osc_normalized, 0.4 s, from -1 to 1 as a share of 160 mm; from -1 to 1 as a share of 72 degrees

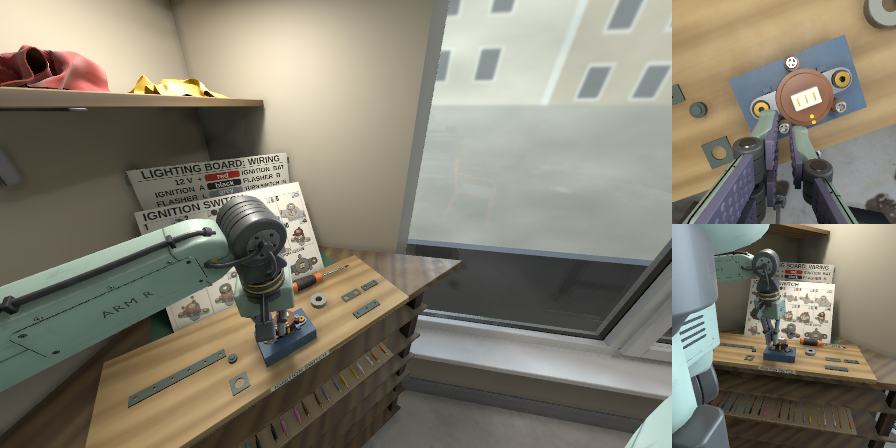R 546 -82 103, 17 -4 -98, -26 -96 0, 9. Base. Camera 236 -45 484, 77 -43 -47, -48 -87 0

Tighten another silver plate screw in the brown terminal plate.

[0.025, 0.033, 0.001, -0.002, 0.000, -0.519, 0.87, 0.000, 0.000, 0.000]
